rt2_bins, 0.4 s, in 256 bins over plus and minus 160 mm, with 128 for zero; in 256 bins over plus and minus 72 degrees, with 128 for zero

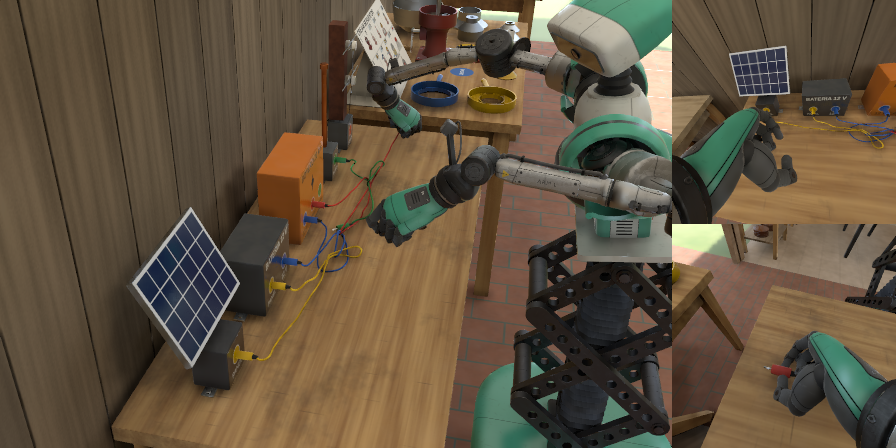R 534 -489 852, 17 -46 -87, -97 9 -23, 2, tips 17 33 107, 19 55 110, 7 45 63, -10 43 56, -22 42 50. L 418 396 1076, 17 -39 -91, -90 -43 1, 15, tips 17 -26 107, 17 -68 107, 6 -43 74, -10 -40 66, -21 -39 60. Base. Camera 262 1528 1807, 19 -82 -53, -97 -23 0

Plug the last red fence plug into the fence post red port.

0 135 145 121 128 136 168 255 128 128 128 128 128 128 128 128 128 128 128 128 128 128 128 128 128 128 128 128 128 216 128 128 128 128 128 128 128 128 128 128 128 128 128 128 128 128 128 128
